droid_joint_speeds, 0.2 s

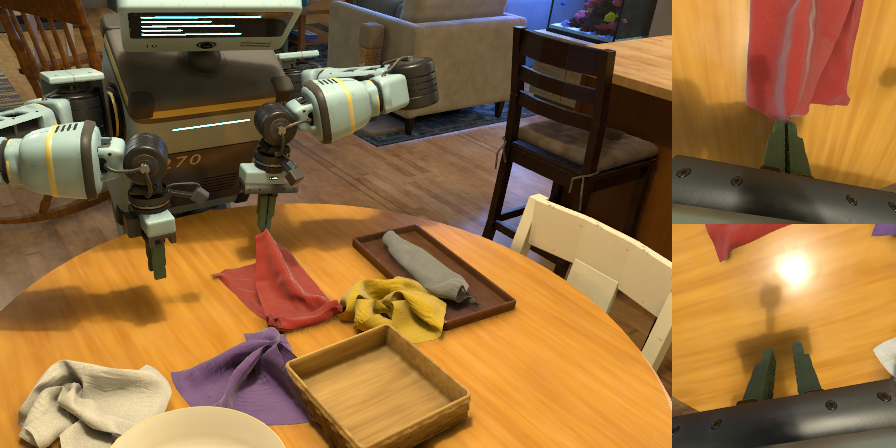R joints 134 51 -94 123 96 -89 -19, 439 -209 85, 1 1 -100, 100 0 1, 22. L joints 141 24 -99 126 100 -73 93, 366 34 87, 0 -11 -99, -12 -99 11, 2. Torso joints 293. Base. Camera 1450 -469 717, -75 47 -47, 51 86 5

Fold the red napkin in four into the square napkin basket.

[0.00, 0.00, 0.00, 0.00, 0.00, 0.00, 0.00, 0.80, 0.04, 0.46, 0.05, 0.22, 0.06, 0.08, 0.00, 0.97, 0.002, 0.000, 0.000, 0.00]
